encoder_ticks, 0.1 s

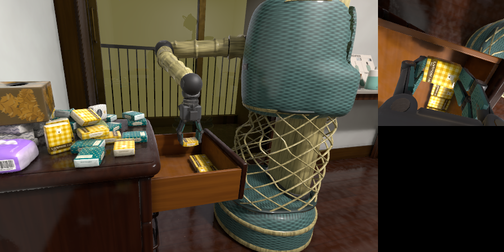R joints 87 11 69 117 -103 -72 9, 478 155 579, 0 1 -100, -99 -16 0, 68. Torso joints 453. Base. Camera 580 924 872, -12 -95 -29, -99 12 3
3039,2176,2837,3379,878,1225,2153,68,453,0,0,2048

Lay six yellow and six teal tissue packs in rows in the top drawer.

3015,2190,2810,3384,840,1241,2157,67,452,0,0,2048
